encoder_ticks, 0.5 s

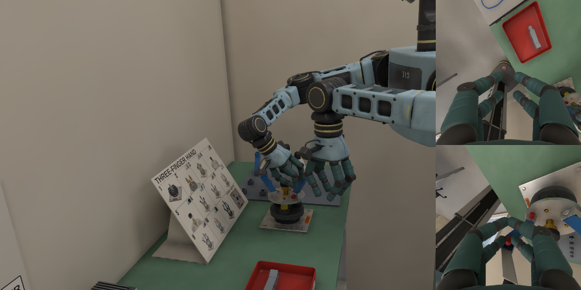R joints 80 17 -97 71 110 -100 100, 409 -71 185, -56 -5 -83, 60 -72 -36, 0, tips 19 -6 130, 19 5 130, -19 11 131, -19 -11 131. L joints 98 71 -93 127 -85 92 5, 384 251 290, 0 0 -100, 64 -77 0, 17, tips 19 17 131, 19 -16 131, -19 -16 131, -19 16 131. Torso joints 844. Base. Camera 585 1074 674, 5 -95 -29, -100 -2 -10
2963,2239,948,2853,3300,907,3181,0,19,-6,130,19,5,130,-19,11,131,-19,-11,131,3159,2854,995,3490,1078,3095,2110,17,19,17,131,19,-16,131,-19,-16,131,-19,16,131,844,0,0,2048

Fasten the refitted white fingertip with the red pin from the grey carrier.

2962,2246,948,2863,3299,909,3184,0,19,-2,127,19,-5,124,-19,-3,124,-19,3,124,3159,2854,995,3490,1078,3095,2111,17,19,17,131,19,-16,131,-19,-17,131,-19,16,131,844,0,0,2048
